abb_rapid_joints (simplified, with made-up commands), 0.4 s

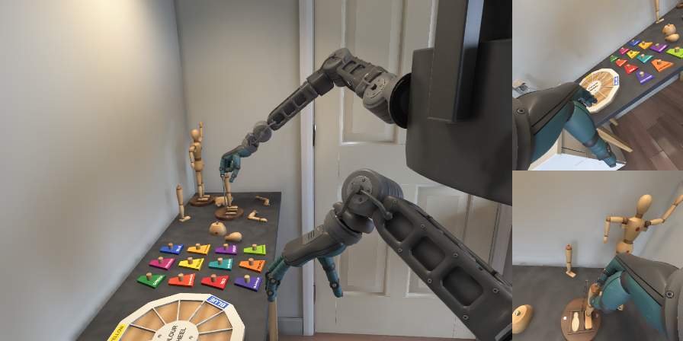R joints 34 112 -75 96 -74 8 -143, 387 -704 141, 30 24 -92, 69 -73 3, 7, tips 15 32 124, 16 63 125, 7 45 62, -10 43 56. L joints 40 32 -66 130 23 -87 53, 390 0 136, 0 -3 -100, -90 43 -1, 96, tips 15 12 123, 21 -106 124, 4 -106 125, -13 -107 122. Torso joints 448. Camera 607 481 524, -26 -92 -28, -96 28 -5
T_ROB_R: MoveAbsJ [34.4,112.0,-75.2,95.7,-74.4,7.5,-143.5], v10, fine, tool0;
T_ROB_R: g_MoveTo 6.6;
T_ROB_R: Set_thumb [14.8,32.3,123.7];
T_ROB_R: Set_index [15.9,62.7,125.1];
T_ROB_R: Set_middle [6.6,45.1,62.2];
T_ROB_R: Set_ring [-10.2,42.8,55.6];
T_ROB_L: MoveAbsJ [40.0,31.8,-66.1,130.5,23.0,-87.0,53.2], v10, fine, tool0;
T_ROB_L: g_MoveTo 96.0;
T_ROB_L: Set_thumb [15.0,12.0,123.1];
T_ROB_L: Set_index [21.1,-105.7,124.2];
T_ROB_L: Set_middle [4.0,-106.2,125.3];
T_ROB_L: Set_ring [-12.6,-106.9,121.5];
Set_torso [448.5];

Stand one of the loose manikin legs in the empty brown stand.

T_ROB_R: MoveAbsJ [29.1,113.4,-72.5,96.9,-77.5,4.1,-138.1], v60, fine, tool0;
T_ROB_R: g_MoveTo 0.0;
T_ROB_R: Set_thumb [15.9,42.8,120.7];
T_ROB_R: Set_index [17.3,51.5,121.9];
T_ROB_R: Set_middle [6.5,45.1,62.2];
T_ROB_R: Set_ring [-10.2,42.4,55.9];
